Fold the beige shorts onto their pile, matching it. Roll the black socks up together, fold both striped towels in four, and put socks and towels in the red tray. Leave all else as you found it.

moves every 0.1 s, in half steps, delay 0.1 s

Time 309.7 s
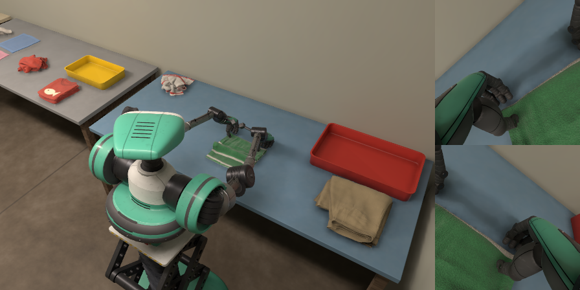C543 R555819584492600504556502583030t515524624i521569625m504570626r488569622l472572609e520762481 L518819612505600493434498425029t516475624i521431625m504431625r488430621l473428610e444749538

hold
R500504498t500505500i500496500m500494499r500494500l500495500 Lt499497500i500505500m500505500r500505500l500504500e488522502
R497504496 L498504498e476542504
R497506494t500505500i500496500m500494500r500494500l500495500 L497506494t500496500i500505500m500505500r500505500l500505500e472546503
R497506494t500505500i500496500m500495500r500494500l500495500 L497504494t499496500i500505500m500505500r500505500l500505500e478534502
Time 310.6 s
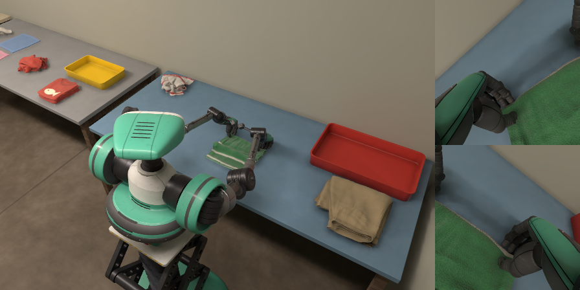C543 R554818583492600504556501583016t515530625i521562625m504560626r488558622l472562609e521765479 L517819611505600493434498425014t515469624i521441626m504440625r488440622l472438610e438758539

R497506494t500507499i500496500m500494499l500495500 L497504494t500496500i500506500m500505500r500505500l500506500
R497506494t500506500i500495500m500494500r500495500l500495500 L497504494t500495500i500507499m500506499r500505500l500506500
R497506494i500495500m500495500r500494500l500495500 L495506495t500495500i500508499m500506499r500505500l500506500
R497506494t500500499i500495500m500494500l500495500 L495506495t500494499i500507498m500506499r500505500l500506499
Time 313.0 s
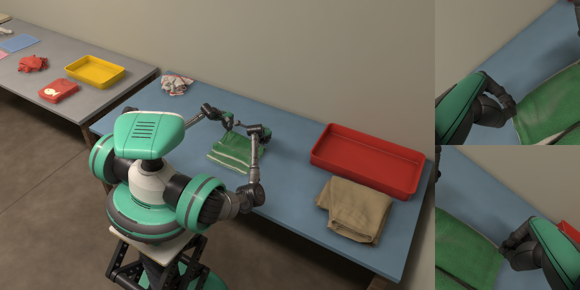C543 R550799576499599515553488584000t514548621i522548625m504546625r487547622l473549609e530774465 L512800603514599504436512424000t517462624i521448626m509448626r488453622l472451609e419774540

R482442469507498495500t507528482i497481489m502493494 L482442467507498493500
R482442469509498494500t505521487i498485493m502494497 L481442465507498495500
R483444466509498494500t503513492i499490496m500495498 L479444465507498495500
R483446466507498497500t501505496i500494498m498497499 L481444463507498495500
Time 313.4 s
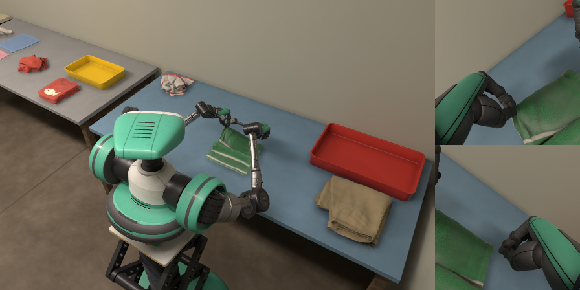C543 R547788570503598521551481584000t514549620i521548625m506550624r487551622l472553609e533776460 L509788597518598509438519424000t517462624i521448626m509448626r488453622l472451609e413777540

R481446465507498497500t500497500i500498500m499500501 L479446463507498493500
R479446465507498497500t499491502i499503501m500502502 L479446463507500493500
R481446463509498494500 L479448463507500495500
R481446463509498494500t499494501i501502501m500503501 L479448463507500495500
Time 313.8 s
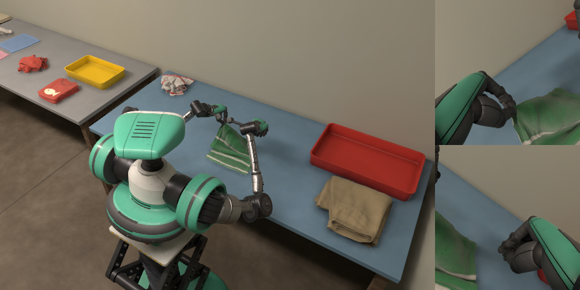C543 R544777564505596527549474583000t513546620i523549625m503548625r487551622l472553609e535777455 L505777590523596515440526424000t517462624i521448626m509448626r488453622l472451609e409779539

R479450463507498495500 L478448461507500495500
R478450461507500497500 L478448459507500495500
R476450460507500497500t501511496i499494498m500496498 L476450460507500495500
R476450458507500497500t504526488i496484493m501492496 L476450460505500495500
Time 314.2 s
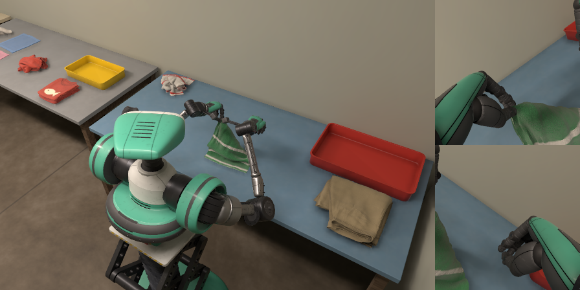C543 R539766556509594533547467582000t513541621i524551626m503551626r487551622l472553609e537778451 L501766582526594520441532426000t517462624i521448626m509448626r488453622l472451609e406779539

R476452458507500495500t506535479i496480489m502489493 L476450458505500495500
R476454458507500495500t505526485i499483492m502491495 L475450456507500495500
R476456458507500497500t505518490i503489495m502492496e512492490 L475454456507500495500e491494506
R482468469t504510494i504495498m502494497e509492492 L482468471
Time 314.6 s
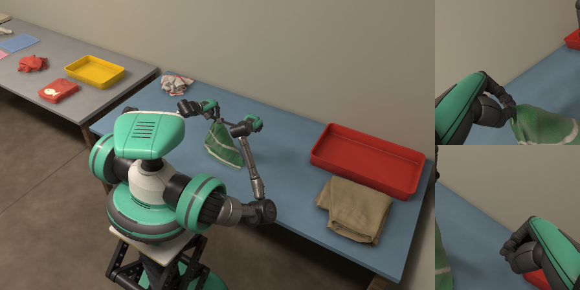C543 R535757548512592538546461580000t510548619i519546624m502552626r487551622l472553609e539778449 L496757574530592525443538427000t517462624i521448626m509448626r488453622l472451609e404779539

Rt502501498i501500500m501496498 L493486487
R500498498t499491502i500508503m501498499 L500498498500500500500
Rt499491503i500507503m501498500
hold
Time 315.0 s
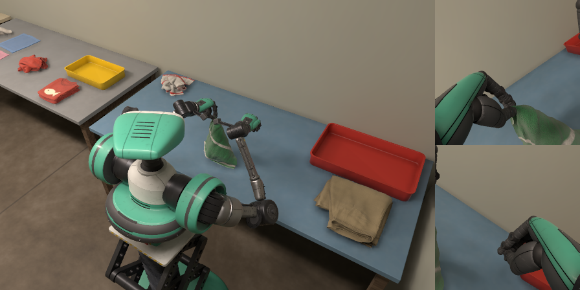C543 R532753544512591540546459579000t512547618i523546624m502551625r487551622l472553609e540777448 L494753570531591527443540428000t517462624i521448626m509448626r488453622l472451609e403778540

hold
Rt501511495i499493497m501496497
Rt503527486i497485493m501492495
Rt504532481i497483491m501490494
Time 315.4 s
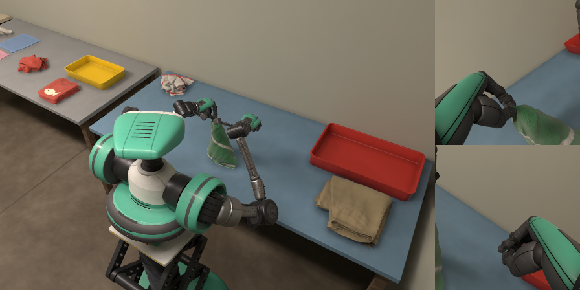C543 R533753544512591540546459579000t512542620i523548625m504550625r487551622l472553609e540777448 L494753570531591527443541428000t517462624i521448626m509448626r488453622l472451609e403778540

Rt504522488i501489495m501492496
Rt504514493i504496498m502493497
Rt503505497i505501500m502495498
Rt502497500i505505502m502498499
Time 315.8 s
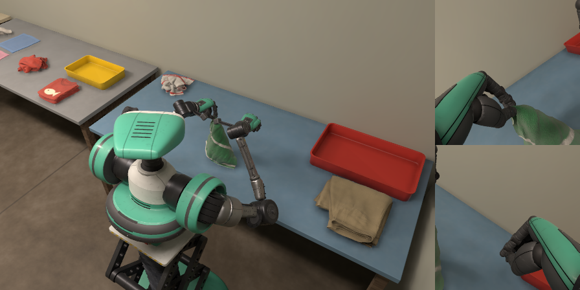C543 R533753544512591540546459579000t509546619i518544623m502551626r487551622l472553609e540777448 L494753570531591527443541428000t517462624i521448626m509448626r488453622l472451609e403778540

Rt500493502i502507503m501499500
hold
Ri499502501m500499500
Rt501511495i498492497m501495497
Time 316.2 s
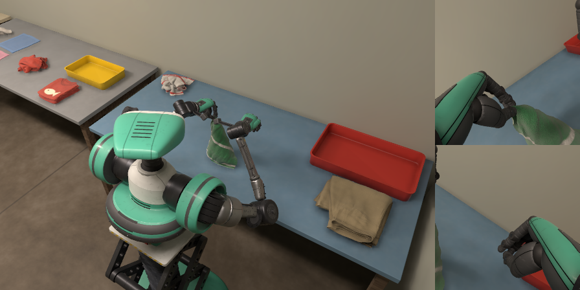C543 R533753544512591540546459579000t511541620i524550626m503551626r487551622l472553609e540777448 L494753570531591527443541428000t517462624i521448626m509448626r488453622l472451609e403778540

Rt504527487i497484493m501491495
Rt505534480i497480489m502488493
Rt504526485i500486492m502490494
Rt505517491i503494497m503491495
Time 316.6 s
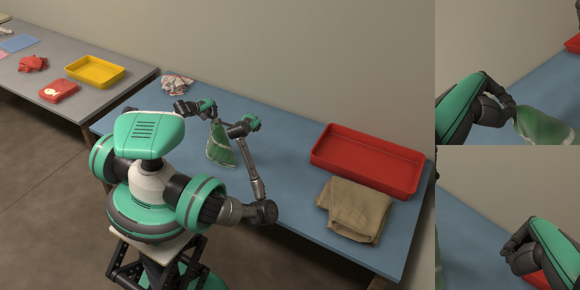C543 R533753544512591540546459579000t508547618i518543623m501552626r487551622l472553609e540777448 L494753570531591527443541428000t517462624i521448626m509448626r488453622l472451609e403778540

Rt503506497i502503502m503491496
Rt502497502i502508504m501492497
Rt501489505i501511505m501495498
Rt501490504
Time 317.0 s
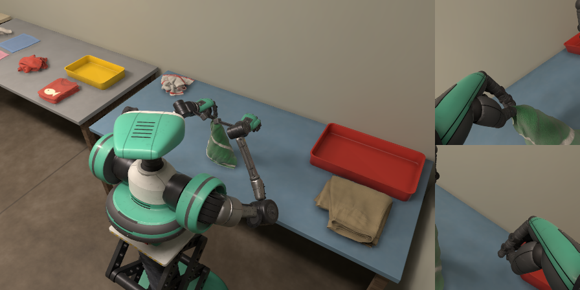C543 R533753544512591540546459579000t510549617i522541622m502554627r487551622l472553609e540777448 L494753570531591527443541428000t517462624i521448626m509448626r488453622l472451609e403778540

Rm501496498
L500498500
R511506494498500500500t500494501i500505501m501503499r500505500l499504501 L504480501500510500500
R524514489496498501500t499485502i501516502m500515501r499515501l498514501 L509456502498522500500
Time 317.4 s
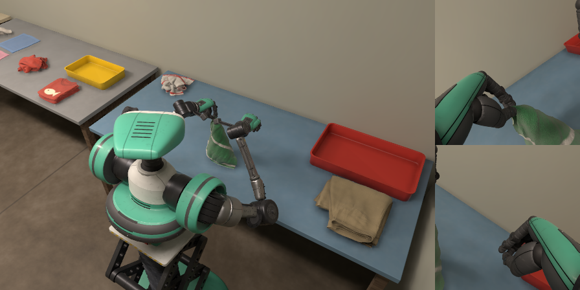C543 R533753544512591540546459579000t511540621i522550625m503550626r487551622l472553609e540777448 L494753570531591527443541428000t517462624i521448626m509448626r488453622l472451609e403778540

R534518485494496503500t500478502i500524501m500523501r500524500l500523500 L511442504498532502500
R536518487494496503500t501481501i500524499m500517499l500517500 L511442506498534502500
R533518490494498503500t502489501i499515498m501512499r501512499l501509499 L509450506498534502500
R525520493494498503500t502496500i499507498l501506499 L509460504496532503500
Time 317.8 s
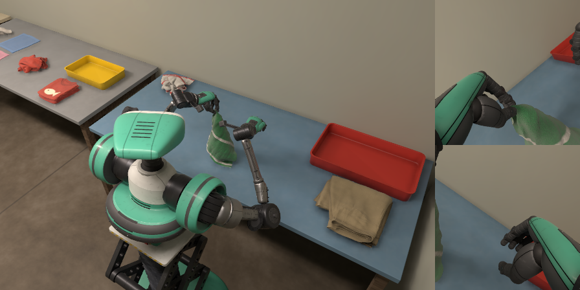C543 R538756542510592537545463581035t511520623i522570627m503571626r487573622l471574610e541777443 L496743571535592520430539440000t517462624i521448626m509448626r488453622l472451609e406773544

R518516497496498503500t502499500m500504500 L509474502498532502500
R513516502496498503500 L508484500500532502500
R511516504496498501500t501500501 L508492500502534502500
R509516506496498501500t501500501 L508494500503534504500
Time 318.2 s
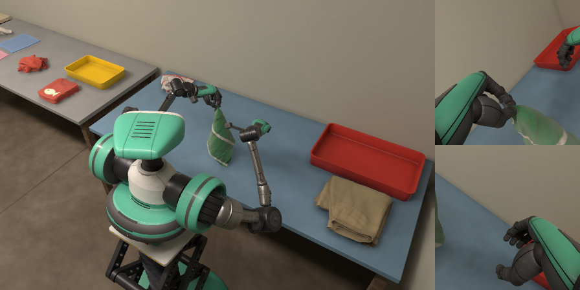C543 R542760541508594534544466583046t513516623i521577625m504577625r488577622l472579609e542778440 L498737571536593511418537457000t517462624i521448626m509448626r488453622l472451609e409768547

R509516506 L508496500503532504500
R509516506498500502500 L508494500503532504500
R509516504496500503500t501501500 L508494500501532504500
R507512507 L508496500501532506500
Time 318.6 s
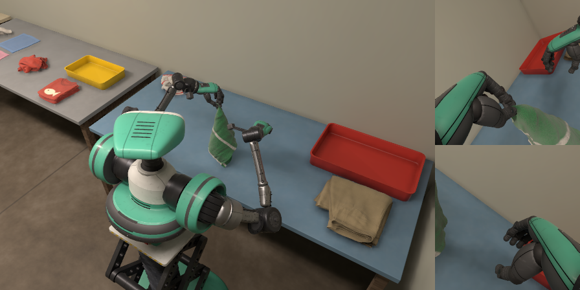C543 R544763542507594532544468584046t514516624i521577625m504577625r488577622l472579609e542778440 L500736571536593504409536478000t517461624i521448626m508448626r488453622l472451609e410765548

R507512507496498501500 L508496500503532504500
R508514509 L508496500503532504500
R508514509498498500500 L508496500503532504500
R508514509498498502500 L508496499503534506500
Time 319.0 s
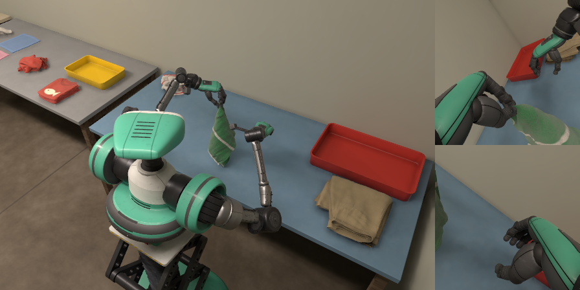C543 R546766544506595530544471585045t515517624i521577625m504577625r488577622l472579609e542778440 L501736571533594498406533499000t518461624i521448626m508448626r488453622l472451609e414761549

R509512506496498503500 L508498499503534506500
R510510508 L508498499503532504500
R508510509496500501500 L508498499503532504500
R506512511 L506498499503532506500
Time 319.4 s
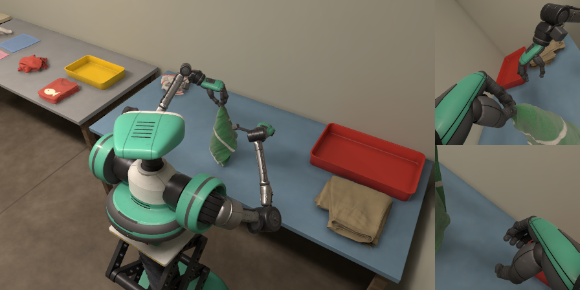C543 R548769545504596528543473586045t515517624i521577625m504577625r488577622l472579609e541778441 L503735570529595492407530522000t518461624i521448626m508448626r488453622l472451609e418756550

R508512511496500503500 L506498499503532506500
R508510511498498502500 L506498499503532504500
L504498497502522502500
R502502502 L502498498500510502500
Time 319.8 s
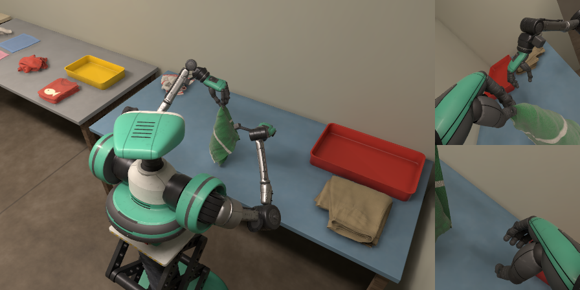C543 R549771547503597526543475587045t515517624i521577625m504577625r488577622l472579609e541778443 L504735570524596488414526543000t518461624i521448626m508448626r488453622l472451609e423749550

hold
hold
R500498500
hold
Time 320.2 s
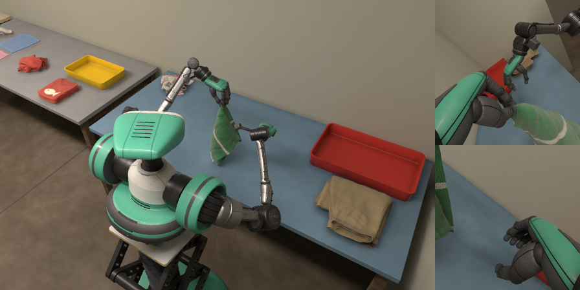C543 R550771548502596526543475587045t515517624i521577625m504577625r488577622l472579609e541778442 L504735570522597487416526547000t518461624i521448626m508448626r488453622l472451609e424747550

hold
hold
hold
hold
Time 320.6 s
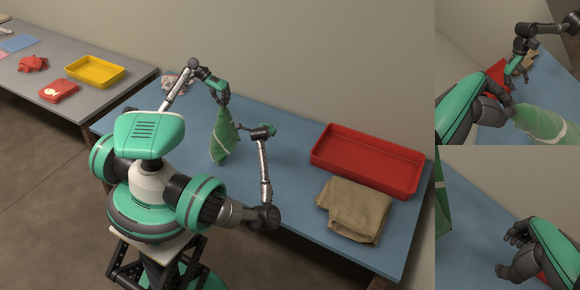C543 R550771548502596526543475587045t515517624i521577625m504577625r488577622l472579609e541778443 L504735570522597487415526547000t518461624i521448626m508448626r488453622l472451609e424747550

hold
hold
hold
hold
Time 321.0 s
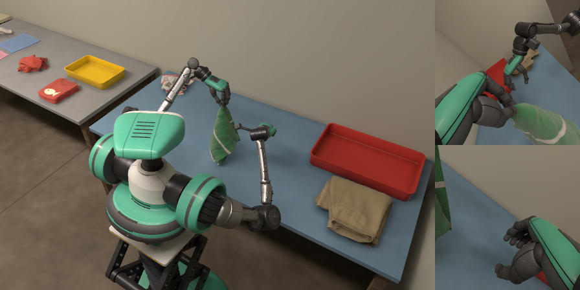C543 R550771548502596526543475587045t515517624i521577625m504577625r488577622l472579609e541778443 L504735570522597487415526547000t518461624i521448626m508448626r488453622l472451609e424747550

R500498498
hold
hold
hold
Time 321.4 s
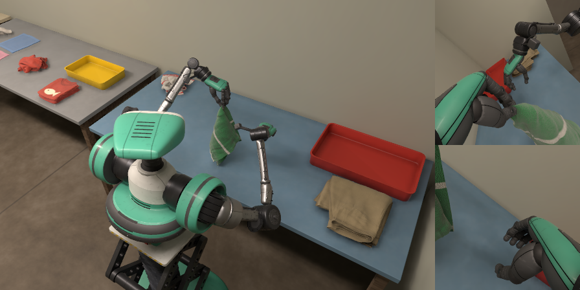C543 R550771548502596526543475587045t515517624i521577625m504577625r488577622l472579609e541778443 L504735570522597487415526547000t518461624i521448626m508448626r488453622l472451609e424747550

hold
hold
hold
hold
hold
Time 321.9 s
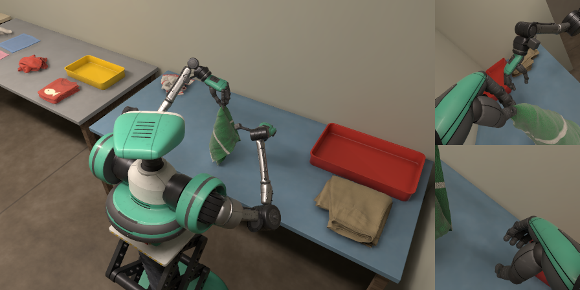C543 R550771548502596526543475587045t515517624i521577625m504577625r488577622l472579609e541778442 L504735570522597487415526547000t518461624i521448626m508448626r488453622l472451609e424747550

hold
hold
hold
R513504495498500500500 L505518505
R527512491 L512536508
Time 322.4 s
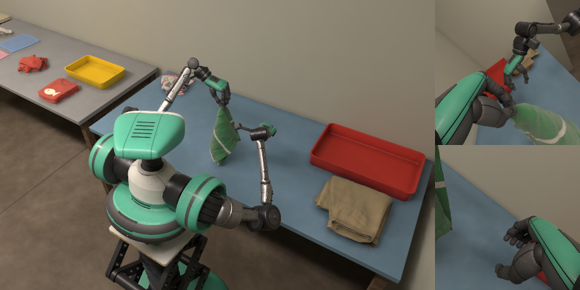C543 R550771548502596526543475587045t515517624i521577625m504577625r488577622l472579609e541778442 L504735570522597487415526547000t518461624i521448626m508448626r488453622l472451609e424747550

R534516487498500500500 L516546509500500502500
R534518485498500500500 L518542507
R532516486 L519540505e500510498
R532516488498500502500 L519540503502500500500e494508501
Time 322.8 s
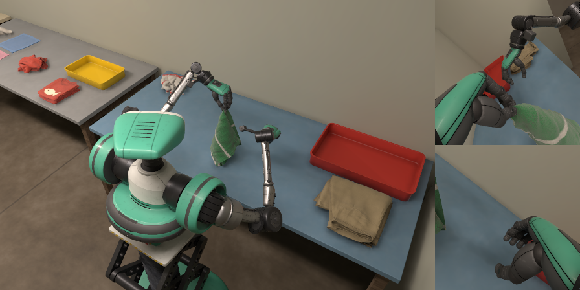C543 R555774546502597525543477587045t515517624i521577625m504577625r488577622l472579609e542778440 L507743571522597487415525547000t518461624i521448626m508448626r488453622l472451609e425750550

R531514490498500502500 L520540500e496508501
R529516490496500501500 L520538498
R529516490 L520536496500500502500
R529516490498500500500 L521534492
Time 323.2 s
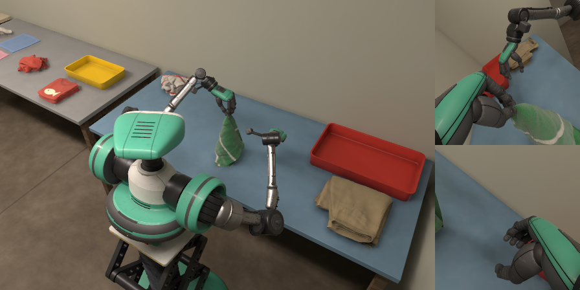C543 R562777543501597523543479588045t515517624i521577625m504577625r488577622l472579609e543777437 L511751572522597488415525547000t518461624i521448626m508448626r488453622l472451609e424752549

R529516490 L524532489502500502500e506504497
R525518491496500503500 L526534487502500502500e502500500
R525516493 L528532487503500504500e506498499
R525514493496500501500 L529530482
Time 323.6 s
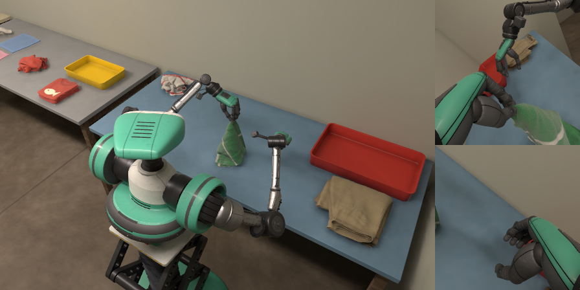C543 R567781541500598522543480588045t515517624i521577625m504577625r488577622l472579609e544777435 L516758570520597489415523547000t518461624i521448626m508448626r488453622l472451609e425753548

R523514494 L533526480
R521512494496500501500 L532524478502500502500
R517512495 L532522478
R515510495496502503500 L530520478
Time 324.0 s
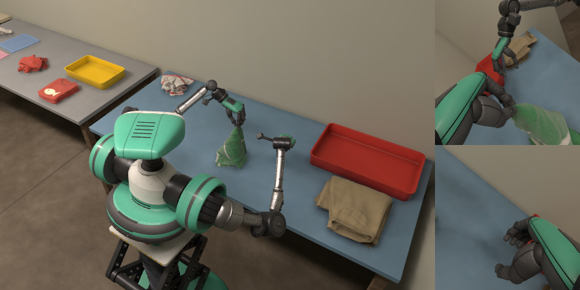C543 R572784540500598519543483589045t515517624i521577625m504577625r488577622l472579609e545777434 L522764566518598490414521547000t518461624i521448626m508448626r488453622l472451609e429754547

R515508495496500503500 L532518476
R514508497 L532516478
R508504499498500500500 L522510486
L509502494
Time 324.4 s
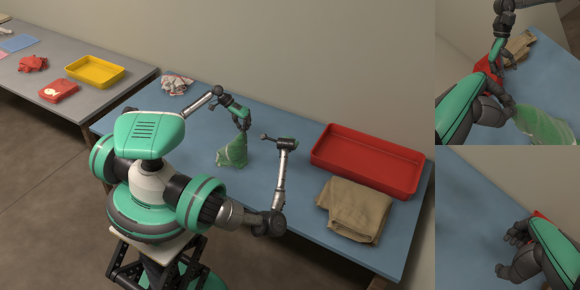C543 R575786539498599517543485589045t515517624i521577625m504577625r488577622l472579609e545776435 L529768562518598490414520547000t518461624i521448626m508448626r488453622l472451609e433755544

hold
hold
hold
hold
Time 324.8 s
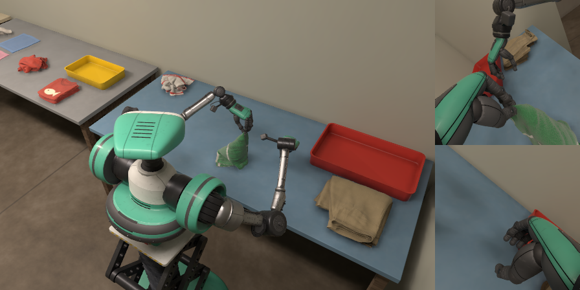C543 R575786539498599517544486589045t515517624i521577625m504577625r488577622l472579609e545776435 L530768561518598490414520547000t518461624i521448626m508448626r488453622l472451609e433755544

R495502505 L486508511500496500500
R488504510 L474516521500492502500
R483504516498500500500 L464522527500488502500
R483502516 L466522527500488502500
R485504515 L466526527500488502500
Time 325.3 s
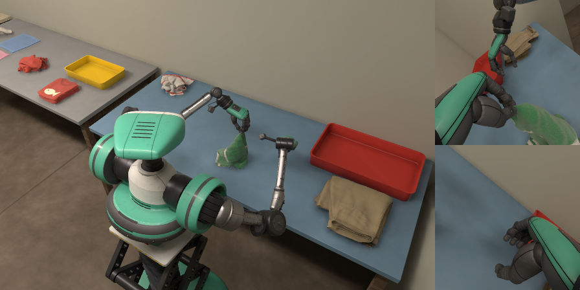C543 R574787541498599516544486589045t515517624i521577625m504577625r488577622l472579609e545776436 L526771564518598491412520543000t518461624i521448626m508448626r488453622l472451609e429758545

R482506514 L470524526500488502500
R482506514498500500500 L472526526500488502500
R482506514 L472528524501486504500
R483508516 L472530524501484504500
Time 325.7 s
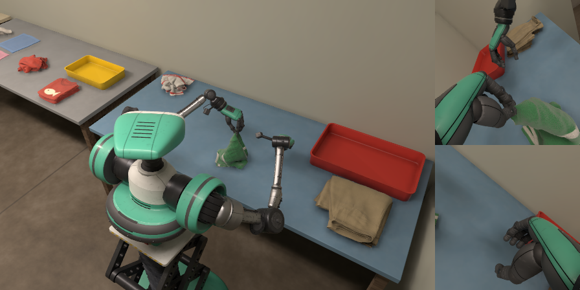C543 R570788544498599515544487589045t515517624i521577625m504577625r488577622l472579609e544777439 L520776570517598493408518536000t518461624i521448626m508448626r488453622l472451609e423762546

R483508516498502500500 L474532523498482502500
R483506516 L476532523498480502500
R481506518498502502500 L478534523498480502500
R481508518 L478534523498480502500
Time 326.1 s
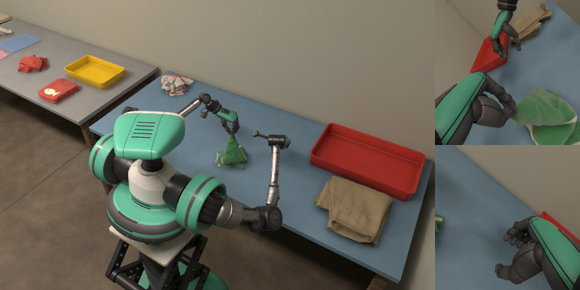C543 R567790547497599514544489589045t515517624i521577625m504577625r488577622l472579609e542777442 L515783575516599495404516524000t518461624i521448626m508448626r488453622l472451609e417766546

R481510516498502500500 L478536523496480503500
R481510516498502500500 L477538521496480503500
R479510516 L479538520498480502500
R477512517498502500500 L479538518498480502500
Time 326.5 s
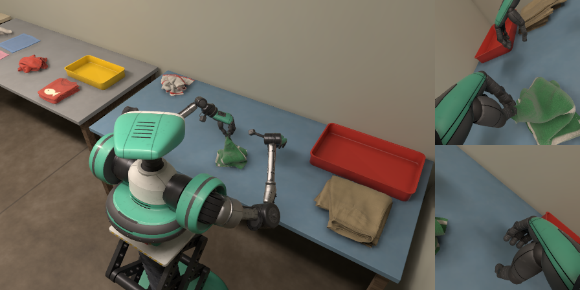C543 R563792551497599513546490588045t515517624i521577625m504577625r488577622l472579609e541778445 L510790580515599495402515510000t518461624i521448626m509448626r488453622l472451609e412770545

R477512517 L479538520498478502500
R475512517498504502500 L481538520496474503500
R473514517 L483540517497468505500
R469516520498502500500 L483540517497466505500e474514493
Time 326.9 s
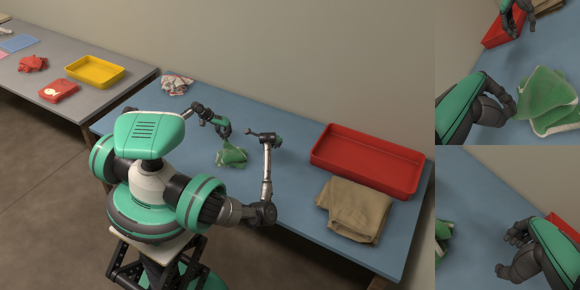C543 R558794554496599512547492588045t515517624i521577625m504577625r488577622l472579609e538779448 L506798584514599495401513494000t518461624i521448626m509448626r488453622l472451609e407774543

R473516517498502500500 L483538516499468504500
R480510512 L488524510498478502500
hold
hold
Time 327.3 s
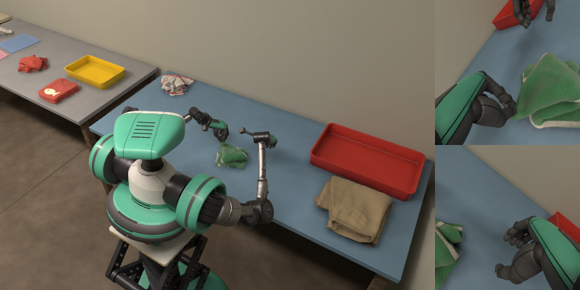C543 R553797557495599511549493587045t515517624i521577625m504577625r488577622l472579609e536780451 L503805587512599496404510473000t518461624i521449626m509448626r488453622l472451609e403776542

L502498500
hold
hold
R487500494505500513500
